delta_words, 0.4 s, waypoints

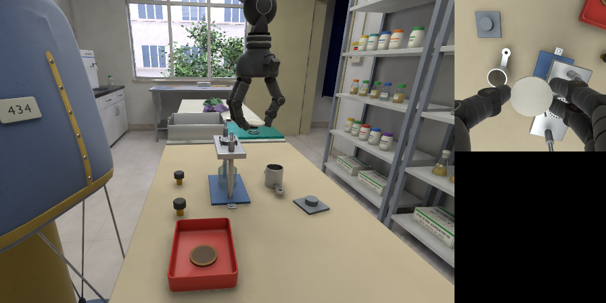R 78 143 637, 2 100 0, -95 2 -33, 48, tips 0 -36 176, 15 34 178, -15 35 178. Base. Camera 368, 1 34 94, 100 -2 0

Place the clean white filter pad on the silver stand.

R left 66 down 11 away 26 cw 10 tipleft 1 close 15t500505499i500497500m500495499 B500500500
